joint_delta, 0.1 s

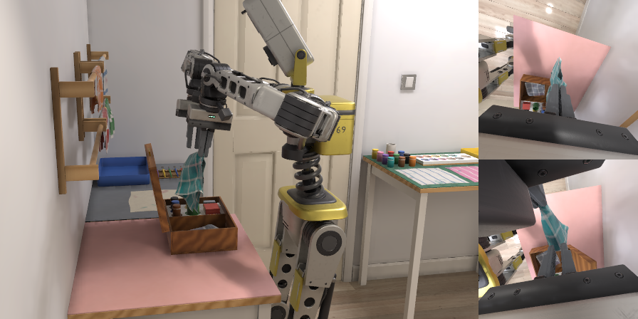R joints 113 1 -91 89 106 -83 -4, 378 106 382, 13 12 -98, 99 3 14, 12. L joints 113 61 -89 124 107 -91 -23, 363 196 381, 15 -13 -98, 99 3 14, 2. Torso joints 487. Base. Camera 572 1535 716, -22 -94 -25, -98 22 2

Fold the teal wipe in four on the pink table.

R501501501501501499500504 L500500500500500500500498 B500500500
